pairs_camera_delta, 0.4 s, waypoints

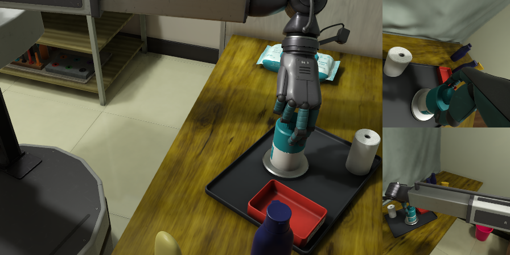R 191 -1 850, -15 75 64, 4 65 -76, 54, tips 14 12 122, 24 80 123, 6 81 123, -8 29 71, -16 30 62. Base. Camera 651, 0 -76 -65

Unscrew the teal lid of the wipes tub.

position x=-1 y=+1 z=+2 rotation rx=+0.3 ry=-38.4 rz=-33.4 grip=-15 thumb thumb_x=+2 thumb_y=+31 thumb_z=-8 index index_x=-1 index_y=-16 index_z=-2 middle middle_x=+0 middle_y=-16 middle_z=-3 ring ring_x=+0 ring_y=-1 ring_z=-5 little little_x=+1 little_y=+0 little_z=-2 | base forward=+0 left=+0 turn_left=+0.0
